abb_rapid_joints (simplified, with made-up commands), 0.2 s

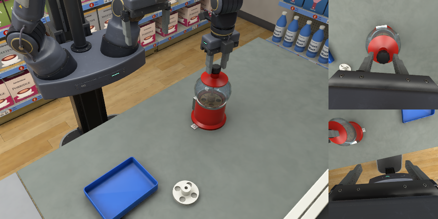R joints -56 42 -24 59 0 93 36, 439 75 1174, 0 0 -100, 0 -100 0, 110. L joints 15 31 22 78 -32 76 -171, 528 277 1036, 0 0 -100, 7 100 0, 48. Torso joints 528. Base. Camera 1087 -282 1590, -61 39 -70, 54 84 0
T_ROB_R: MoveAbsJ [-56.4,42.1,-24.2,59.3,-0.1,93.5,36.3], v10, fine, tool0;
T_ROB_R: g_MoveTo 110.0;
T_ROB_L: MoveAbsJ [14.8,31.4,21.5,77.8,-32.1,76.5,-171.2], v10, fine, tool0;
T_ROB_L: g_MoveTo 48.0;
Set_torso [527.7];
Set_base [0.0,0.0,0.0];

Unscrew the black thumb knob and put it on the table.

T_ROB_L: MoveAbsJ [14.8,31.5,21.4,78.2,-32.3,76.0,-171.0], v20, fine, tool0;
Set_base [0.0,-0.2,0.0];
